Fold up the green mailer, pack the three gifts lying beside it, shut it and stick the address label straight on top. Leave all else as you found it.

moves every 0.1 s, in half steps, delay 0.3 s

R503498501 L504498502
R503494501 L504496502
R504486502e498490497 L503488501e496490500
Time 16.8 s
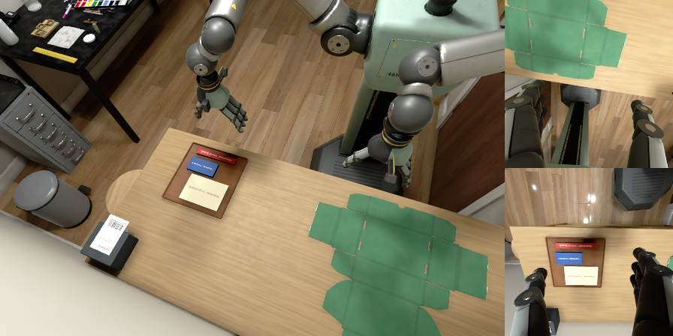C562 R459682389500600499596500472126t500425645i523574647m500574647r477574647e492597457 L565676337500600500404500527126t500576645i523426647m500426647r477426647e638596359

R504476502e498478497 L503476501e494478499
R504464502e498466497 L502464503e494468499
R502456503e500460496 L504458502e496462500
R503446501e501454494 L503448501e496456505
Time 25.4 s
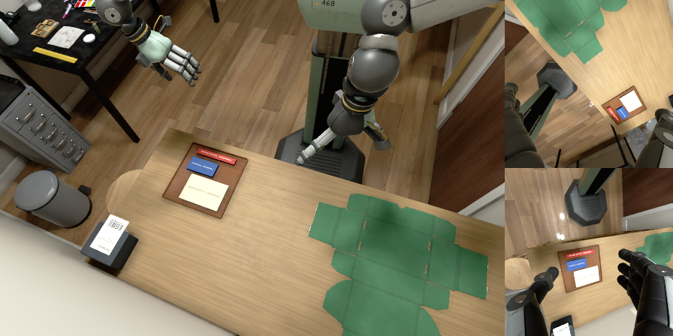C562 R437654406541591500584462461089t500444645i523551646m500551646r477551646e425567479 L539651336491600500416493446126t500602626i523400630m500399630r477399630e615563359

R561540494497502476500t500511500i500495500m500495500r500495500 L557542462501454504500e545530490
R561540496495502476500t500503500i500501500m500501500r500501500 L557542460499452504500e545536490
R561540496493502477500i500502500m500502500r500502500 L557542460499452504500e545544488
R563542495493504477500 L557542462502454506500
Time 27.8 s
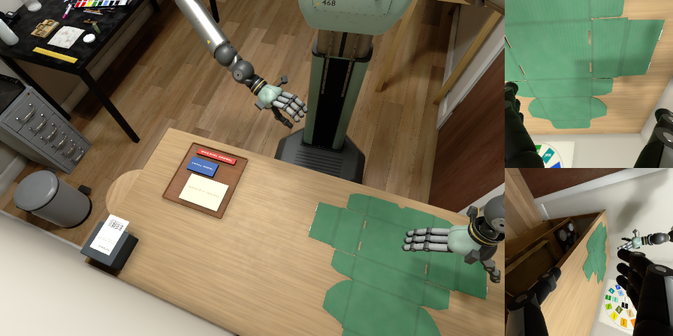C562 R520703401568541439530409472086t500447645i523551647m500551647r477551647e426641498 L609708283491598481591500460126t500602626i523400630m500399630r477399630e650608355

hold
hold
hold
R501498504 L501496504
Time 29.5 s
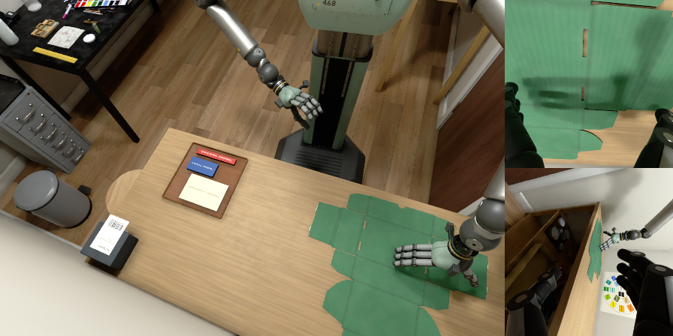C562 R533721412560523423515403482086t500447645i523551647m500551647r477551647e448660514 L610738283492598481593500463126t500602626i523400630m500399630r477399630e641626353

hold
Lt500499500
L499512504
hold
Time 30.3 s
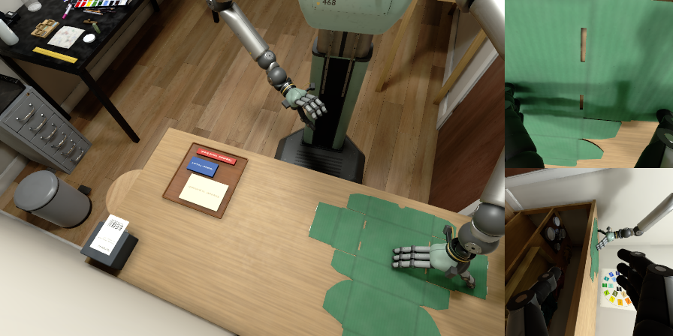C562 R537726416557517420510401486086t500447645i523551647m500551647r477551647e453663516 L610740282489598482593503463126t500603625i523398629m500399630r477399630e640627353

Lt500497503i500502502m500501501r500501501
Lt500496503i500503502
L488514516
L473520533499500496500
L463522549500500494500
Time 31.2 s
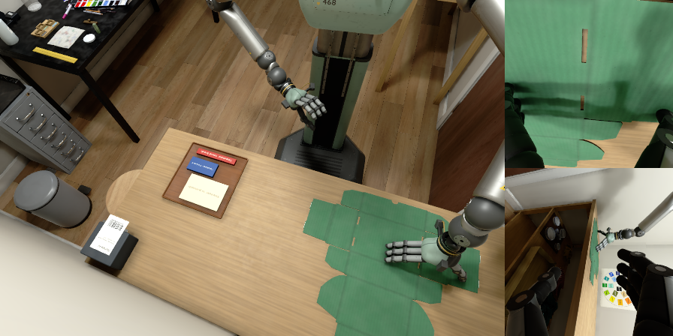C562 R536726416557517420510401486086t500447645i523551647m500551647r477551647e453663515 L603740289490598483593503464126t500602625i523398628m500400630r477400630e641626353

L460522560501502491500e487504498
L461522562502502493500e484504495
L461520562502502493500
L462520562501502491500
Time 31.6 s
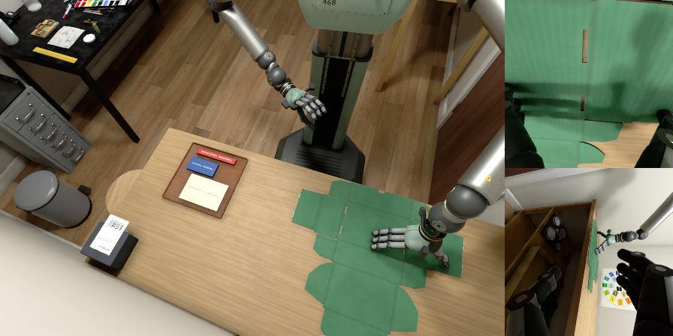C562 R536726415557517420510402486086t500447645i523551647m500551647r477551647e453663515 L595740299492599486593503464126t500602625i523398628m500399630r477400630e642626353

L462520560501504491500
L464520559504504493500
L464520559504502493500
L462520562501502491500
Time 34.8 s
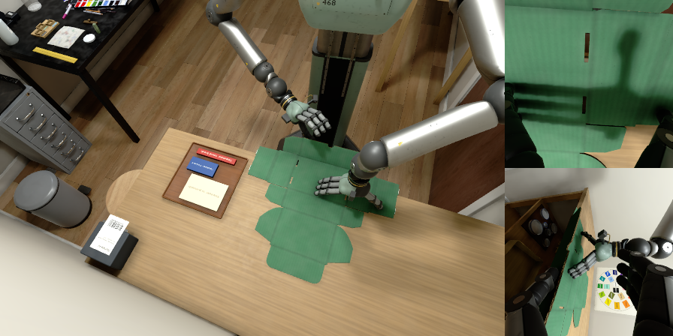C562 R535712388557518420510402485089t500444644i523551647m500551647r477551647e452671504 L560741343499600500593501463126t500603625i523398629m500397628r477397628e622631350

R480510441504502505500t500508501
R481524445507502508500
R485532452509500508500t500504500
R491522469506500505500t500501500
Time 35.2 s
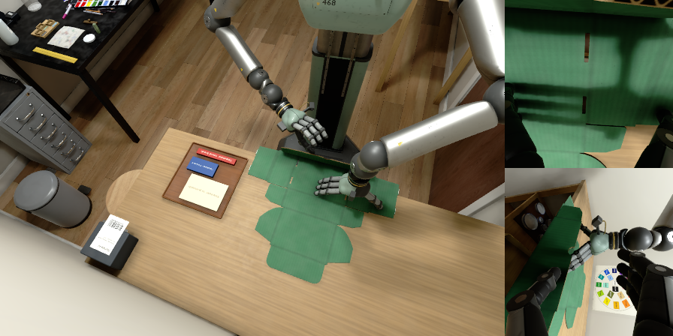C562 R530711377557520420511402484084t500449645i523551647m500551647r477551647e451674496 L560741343499600500593501463126t500603625i523398629m500397628r477397628e622631350

R493512485t500497500
Rt500494500
Rt500492500
R496502495t500490500
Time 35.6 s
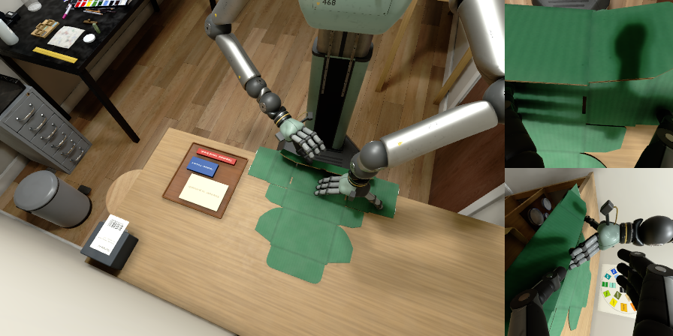C562 R529715371557526422514403478077t500456645i523551647m500551647r477551647e451676491 L560741343499600499593501463126t500603625i523398629m500397628r477397628e622631350

R503486522491502499500t500488500
R513470555486500494500t500487500
R522472579488500495500t500489499
R521476583493500498500t500492499 L505520511498506492500
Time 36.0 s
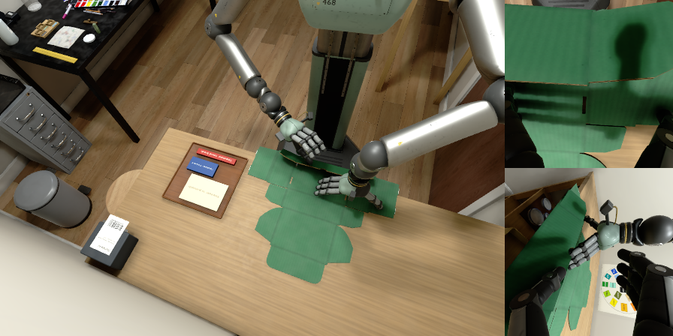C562 R529714373556524421513403480081t500453645i523551647m500551647r477551647e451675493 L560741343499600500593501463126t500603625i523398629m500397628r477397628e622631350

R500466567500496500500t500497500
R474450544503494503500t500503500 L505518509
R454450514506490505500 L505506509
R445458492505488503500t500504500 L505492509
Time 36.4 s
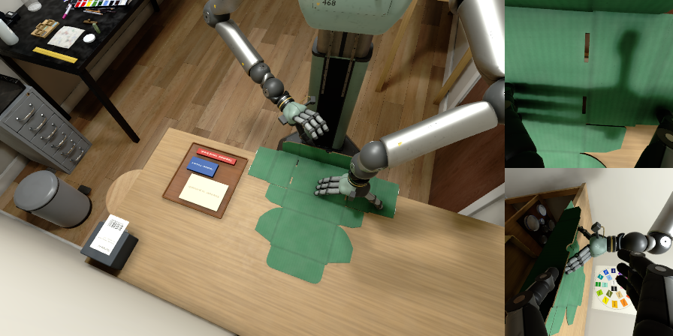C562 R532707388558519421511402485091t500442644i523551647m500551647r477551647e448668504 L560741343499600500593501463126t500602625i523398629m500397628r477397628e622631350

R439464477503486503500 L506478506
R442468476502486501500 L506470505
R464480486501490502500 L503476503t500502499i500499499m500500499r500500499
L502490501i500498499
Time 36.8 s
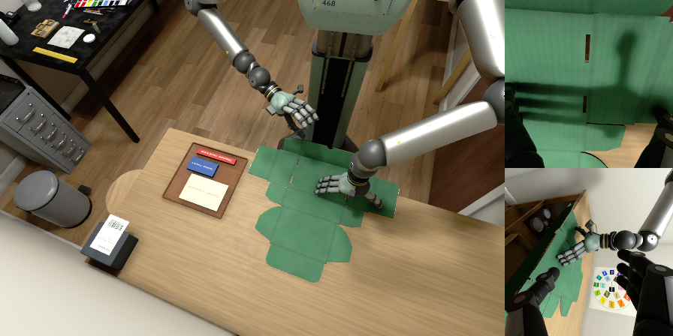C562 R521698388564524427516403482087t500446645i523551647m500551647r477551647e434654500 L560739344501600500592499461126t500599627i523400630m500399630r477399630e622630350

R502498501500500500500 Lm500499499r500499499
hold
hold
R501502502 L500500500
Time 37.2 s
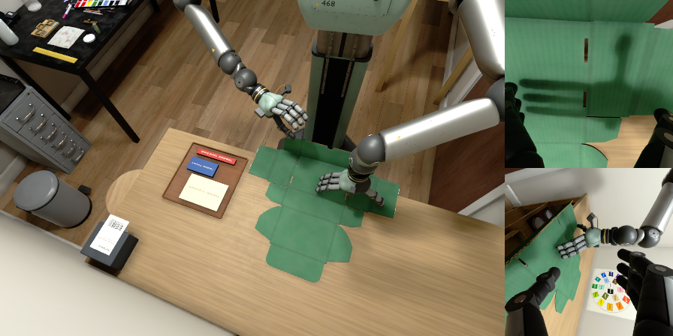C562 R516695386567525430517403482087t500446645i523551647m500551647r477551647e430649497 L560736344502600499592497460126t500601626i523399629m500400630r477400630e622628349

R499504502 L499502498
R499504502
hold
hold
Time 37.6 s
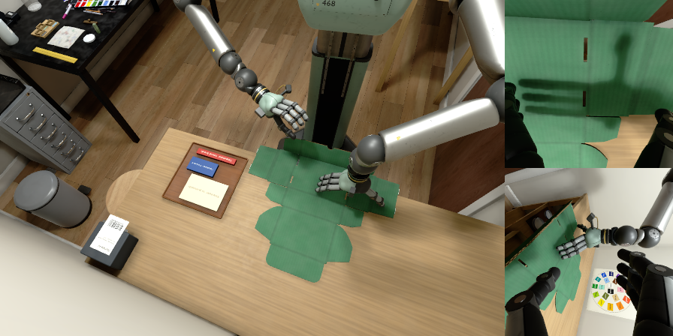C562 R516696386567525430517403482087t500446645i523551647m500551647r477551647e430649497 L560736343502600499592497460126t500601626i523399629m500399629r477399629e621628349

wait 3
R505500503 L502500501
L504500501
hold
hold
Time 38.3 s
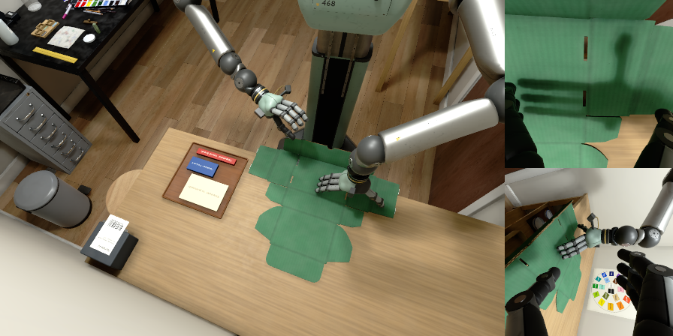C562 R516696386567525430517403482087t500446645i523551647m500551647r477551647e430649497 L560737343502600499592497460126t500601626i523399629m500399629r477399629e621628349

hold
R474500485497496503500t500504500i500496500m500496500r500496500 L497490503500514500500t500497503i500503501m500504502r500504502
R446504468495490506500t500507500i500493500m500493500r500493500 L491480505500528500500t500493506i500507504m500508504r500508504
R431506458494488508500t500510500i500490500m500490500r500490500 L489476505501534502500t500490509i500510506m500511507r500511507
R433506460495488510500t500510500i500489500m500489500r500489500 L489476505501534502500t500488510i500511507m500510507r500510507
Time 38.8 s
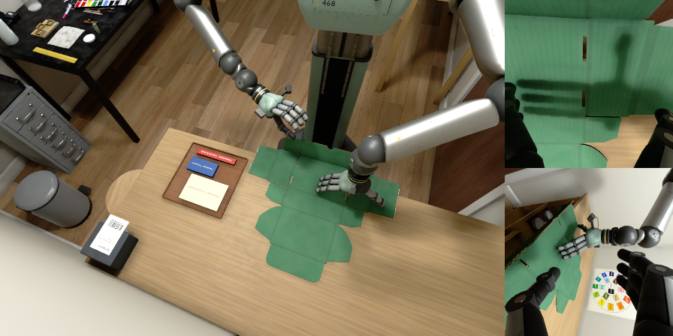C562 R516696386567524430517403482087t500446645i523551647m500551647r477551647e429649496 L560737343502600499591497459126t500601626i523399630m500399629r477399629e621628349

R436504461495488510500t500508500i500488500m500488500r500488500 L492478507501532502500t500488509i500511507m500510507r500510507
R438504460494490508500t500506500i500488500m500488500r500488500 L492480509501534502500t500488508i500511507m500511507r500511507
R444506454494490506500t500507500i500495500m500495500r500495500 L494484508502536501500t500488508i500511507m500512507r500512507
R455508449492490507500t500509500i500495500m500495500r500495500 L492486509502540499500t500488507i500511507m500512507r500512507
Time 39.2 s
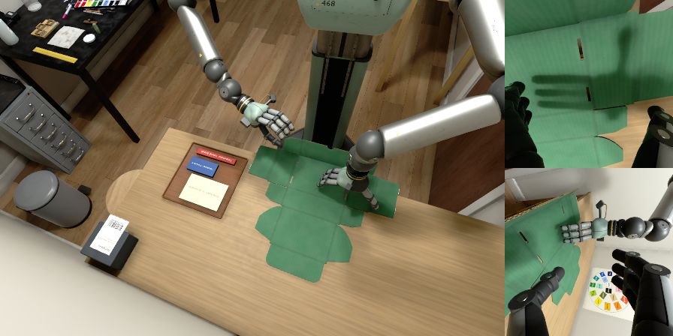C562 R502698377571526435524404488066t500456645i523540647m500540647r477540647e426646490 L558732344501600499579498438126t500592635i523410636m500411637r477411637e620624348

R463508440490492507500t500502500i500498500m500498500r500498500 L490488509500544500500t500488505i500510505m500511504r500511504
R471510433489494505500t500509499i500493499m500493499r500493499 L490492509501550502500t500489502i500511503m500510502r500510502e484480496
R477512432489494504500t500502500i500499500m500499500r500499500 L493496511501554502500t500493501i500511501m500510501r500510501
R479512431489496504500 L493498512500554500500i500510500m500510500r500510500
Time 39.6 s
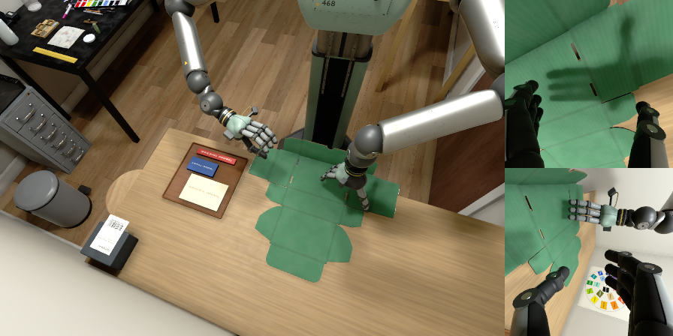C562 R490699367575526439530405496050t500463645i523532647m500532647r477532647e426651481 L555728346501600500558499418126t500579643i523423645m500424645r477424645e619621348

R478510429489496504500t500502500 L494502514500552500500i500510500m500510500r500510500
R479510431489496504500 L494504514500552500500t500496500i500510500m500511500r500511500
R479510431487494504500t500502500 L496504520498558501500t500493500i500511500m500511500r500511500
R478512429487494504500 L497506526498562501500t500490500i500505500m500505500r500505500
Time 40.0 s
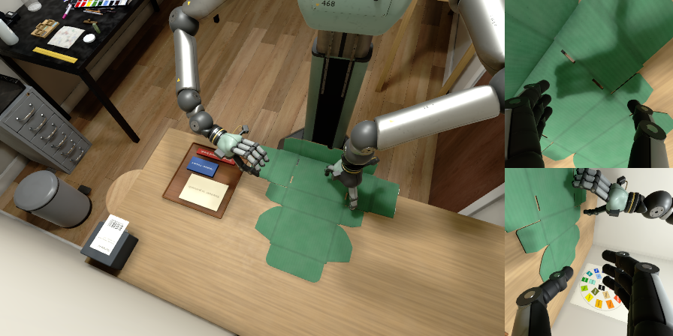C562 R484702352576523439532406506045t500466645i523529647m500529647r477529647e429658467 L553728348500600500521500402115t500570645i523436647m500438647r477438647e615618347

R476510430489496505500 L498514534500556500500t500489500i500505500m500504500r500504500
R478510436489496505500 L501520537500544500500t500489500i500504500
R488504460 L502514527500526500500t500494500i500501500m500501500r500501500
Lt500496500i500504500m500505500r500505500
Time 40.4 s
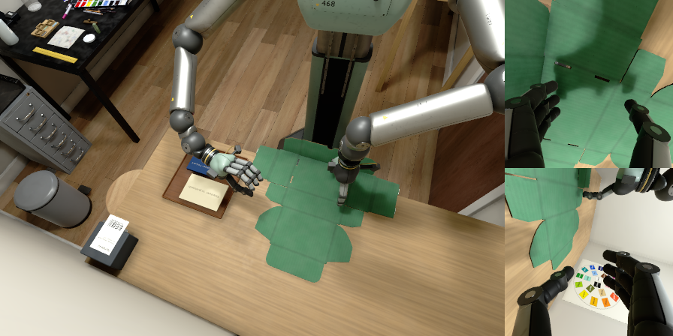C562 R479705336579518441534407516044t500468645i523530647m500530647r477530647e433660450 L552729352500600500479500402097t500563645i523446647m500448647r477448647e612617347

L503500503t500501499i500501500m500501500r500501500
Lt500498499
Lt500497500i500501500m500501500r500501500
L502498499t500489500i500505500m500504500r500504500
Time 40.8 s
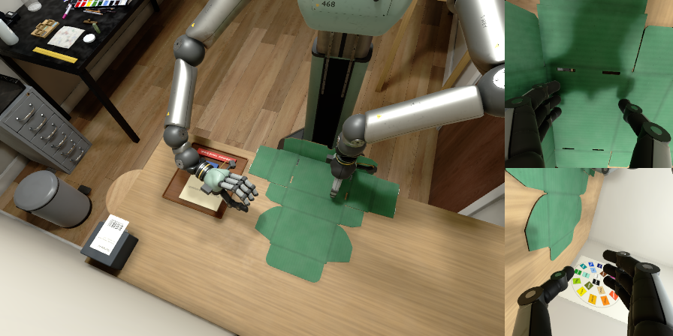C562 R476706329579518441535409520044t500468645i523530647m500530647r477530647e435659443 L552732356500600500463500407087t500555646i523450647m500451647r477451647e611618347

Lt500497500i500499500m500499500r500499500
L502498499i500499500
L502498499
Li500499500
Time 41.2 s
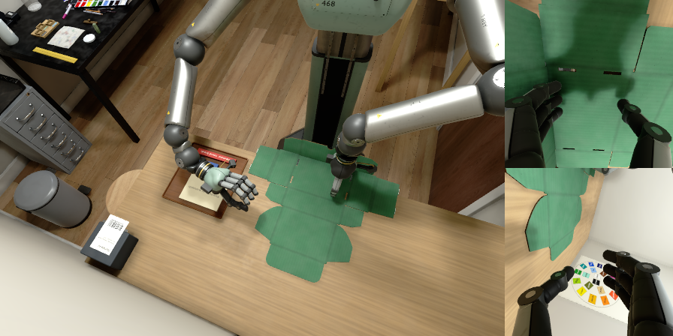C562 R476706329579518441535409520044t500468645i523530647m500530647r477530647e435659443 L552732357500600500463500407080t500550645i523452647m500453647r477453647e611618347

Lt500501500
L502498501
L501504504
R502500501 L500516506e490506501
R503500503 L500524508
R505500503 L498526507
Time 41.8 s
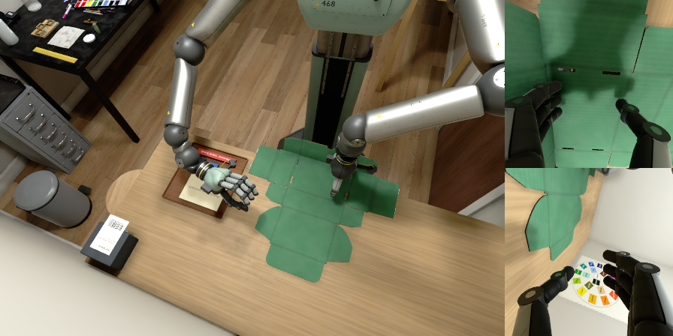C562 R476706329579518441535409520044t500468645i523530647m500530647r477530647e435659443 L552732356500600500463500407083t500551645i523451647m500450647r477450647e611618347

R503500503 L500518508491498505500
L501512510474498512500
R502500501 L504510511461498516500
R502502501 L504510511455498518500
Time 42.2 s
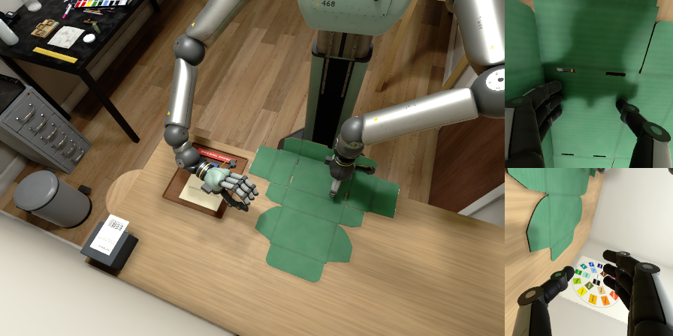C562 R476706329579518441535409520044t500468645i523530647m500530647r477530647e435659443 L551736357500600499463499407084t500551645i523450646m500450646r477450646e610620348

R502502499500498500500 L503510510456498520500
R502502499 L502510508456498520500i500499501e505552509
R519500492498498501500 L499510504463498516500e507558508
R549502483498496501500 L498512499480498510500
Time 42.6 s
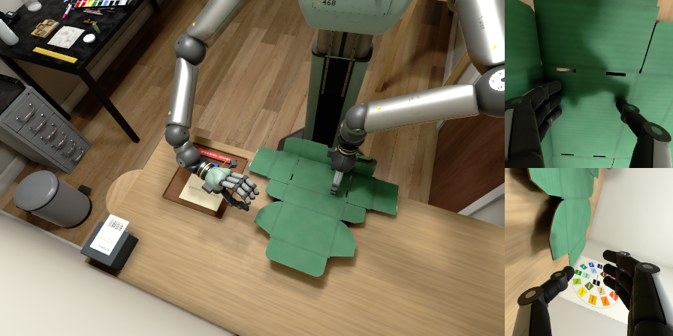C562 R477707330579518441535409520044t500468645i523530647m500530647r477530647e435659442 L552734359490596473465472411084t500552645i523450646m500450646r477450646e611622348

R573500473498492501500
R579500472499492502500
R575500473497490503500
R569500479497486503500 Li500498501
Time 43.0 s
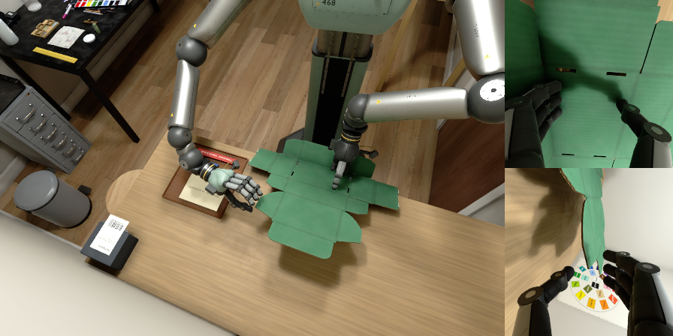C562 R484707327581517444535409523044t500468645i523530647m500530647r477530647e438661438 L552734360483588456467453418084t500552645i523451646m500450646r477450646e613628349

R553498490497482503500 L496514493499498502500m500499501
R536500502494476502500 L495516491506498500500r500499501
R519500515492472502500 L493516490510498497500
R510498520491472505500 L493518490511500496500
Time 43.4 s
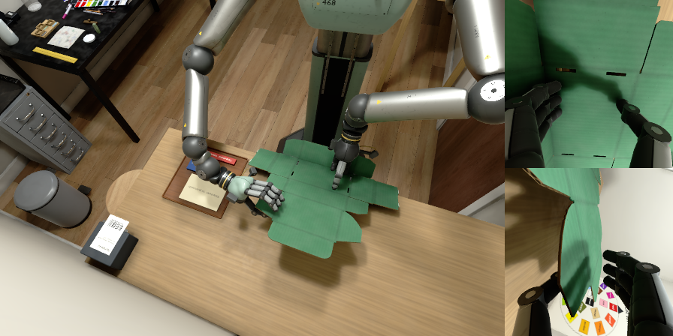C562 R499707323585517451534410528044t500468645i523530647m500530647r477530647e443661429 L552734360483589457467454418084t500552645i523451646m500450646r477450646e612628349

R505496524489474505500 L495520489521500494500i500497501
R506496525489480504500t500500501 L495524489533498490500
R508494525486486502500 L495528489540498486500t500499501
R510492526484490503500 L495530491545498482500
